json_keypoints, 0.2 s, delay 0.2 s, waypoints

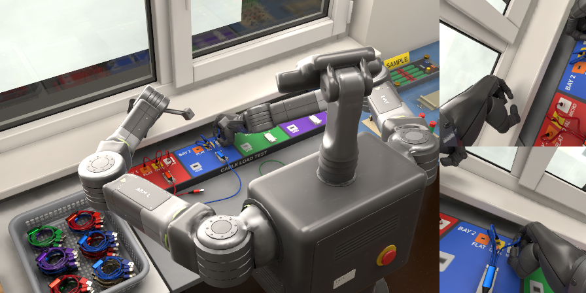R 620 -125 24, 17 26 -95, 98 -12 14, 0, tips 18 41 104, 19 54 106, 7 45 63, -10 43 56, -22 41 51. L 684 87 119, 20 23 -95, -87 49 -7, 5, tips 17 -32 106, 18 -61 108, 7 -43 74, -10 -40 66, -21 -39 59. Base. Camera -482 551 1160, 64 -39 -67, -52 -85 0
{"right": {"points": [599.3, -156.0, 138.5, 609.8, -123.5, 23.0, 629.4, -125.9, 25.8], "thumb": [17.6, 40.9, 103.6], "index": [19.2, 54.4, 106.4], "middle": [6.6, 45.4, 63.1], "ring": [-10.5, 43.2, 56.1], "little": [-21.7, 41.4, 50.8]}, "left": {"points": [659.9, 58.9, 233.5, 673.3, 92.7, 118.5, 695.2, 80.3, 120.2], "thumb": [17.3, -32.2, 106.4], "index": [18.2, -61.5, 107.6], "middle": [6.6, -43.5, 73.7], "ring": [-10.2, -40.2, 66.3], "little": [-21.1, -39.2, 59.3]}, "base": [0.0, 0.0, 0.000]}

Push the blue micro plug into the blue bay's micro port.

{"right": {"points": [600.0, -155.0, 133.8, 609.6, -123.4, 18.0, 629.5, -126.0, 20.8], "thumb": [17.5, 39.8, 103.7], "index": [19.3, 53.3, 106.5], "middle": [6.6, 45.4, 63.0], "ring": [-9.8, 42.6, 56.7], "little": [-21.3, 40.4, 51.8]}, "left": {"points": [661.9, 58.3, 232.0, 675.1, 92.2, 117.0, 696.8, 79.9, 118.6], "thumb": [18.1, -32.5, 106.3], "index": [18.2, -61.3, 107.6], "middle": [6.6, -43.5, 73.9], "ring": [-10.4, -40.2, 65.6], "little": [-20.7, -39.3, 59.4]}, "base": [0.4, 0.1, 0.000]}
